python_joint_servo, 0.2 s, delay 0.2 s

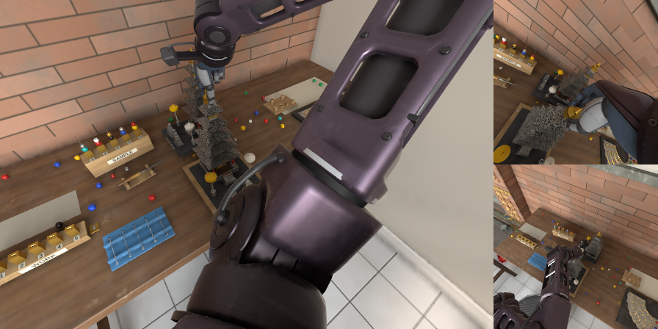R joints 33 145 -46 130 89 -45 70, 260 -473 1060, -1 1 -100, 60 -80 -1, 19, tips 13 24 104, 20 56 105, 5 56 105, -8 33 49, -18 33 44. Torso joints 609. Base. Head -75 49. Camera 69 -78 1328, 17 -63 -75, -97 -26 0
arm.servo_j([0.572, 2.538, -0.811, 2.267, 1.558, -0.794, 1.215])
arm.gripper.move(0.019)
arm.move_thumb(0.013, 0.024, 0.104)
arm.move_index(0.020, 0.056, 0.105)
arm.move_middle(0.005, 0.056, 0.105)
arm.move_ring(-0.008, 0.033, 0.049)
arm.move_little(-0.018, 0.033, 0.044)
torso.move(0.609)
base.move(0.000, 0.000, 0.000)
head.move(-1.311, 0.852)

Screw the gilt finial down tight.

arm.servo_j([0.237, 2.475, -0.507, 2.176, 1.669, -1.323, 2.126])
arm.gripper.move(0.004)
arm.move_thumb(0.014, 0.033, 0.102)
arm.move_index(0.019, 0.051, 0.104)
arm.move_middle(0.005, 0.052, 0.104)
arm.move_ring(-0.009, 0.035, 0.047)
arm.move_little(-0.018, 0.034, 0.044)
torso.move(0.610)
